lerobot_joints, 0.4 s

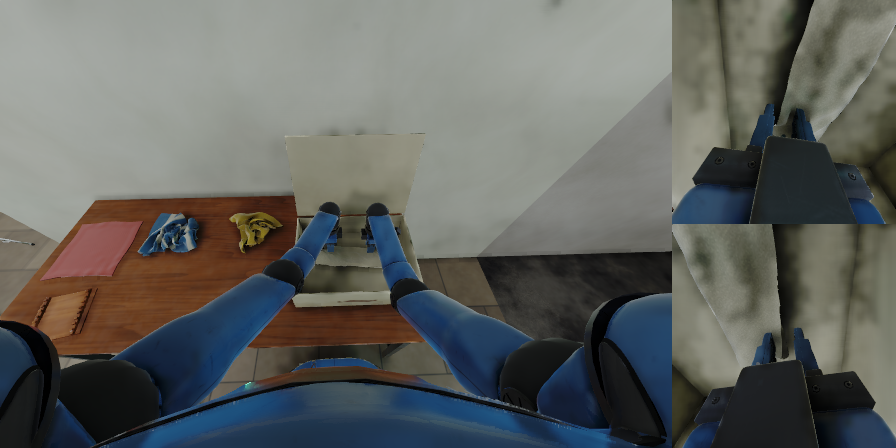R joints -5 28 60 0 -88 -85, 594 -169 44, -1 0 -100, 100 0 -1, 29. L joints -23 40 39 0 -79 -68, 603 -1 47, 0 0 -100, -100 1 0, 29. Torso joints 756. Base. Camera 104 -3 873, 60 -2 -80, -4 -100 0
{"right_j1.pos": -5.2, "right_j2.pos": 27.6, "right_j3.pos": 60.2, "right_j4.pos": 0.0, "right_j5.pos": -88.1, "right_j6.pos": -84.5, "right_grip.pos": 31, "left_j1.pos": -22.6, "left_j2.pos": 39.9, "left_j3.pos": 39.4, "left_j4.pos": -0.1, "left_j5.pos": -79.5, "left_j6.pos": -67.8, "left_grip.pos": 30, "t1.pos": 756.3, "forward.pos": 0.0, "left.pos": 0.0, "turn_left.pos": 0.0}

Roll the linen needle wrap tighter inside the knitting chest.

{"right_j1.pos": -5.1, "right_j2.pos": 30.5, "right_j3.pos": 54.8, "right_j4.pos": 0.0, "right_j5.pos": -85.6, "right_j6.pos": -84.6, "right_grip.pos": 31, "left_j1.pos": -22.3, "left_j2.pos": 43.3, "left_j3.pos": 32.4, "left_j4.pos": -0.2, "left_j5.pos": -75.8, "left_j6.pos": -68.1, "left_grip.pos": 30, "t1.pos": 756.3, "forward.pos": 0.0, "left.pos": -0.2, "turn_left.pos": 0.0}
